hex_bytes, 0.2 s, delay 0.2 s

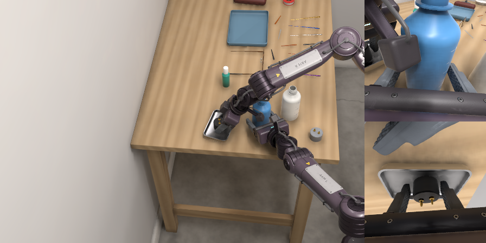R 20 1429 1126, -48 87 12, -25 0 -97, 54. L 167 1416 1132, -33 31 89, 94 0 35, 82. Camera 1450, -7 78 62, 100 8 0

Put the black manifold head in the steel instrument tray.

78C7FB72980080080082A8177F774980080080000F
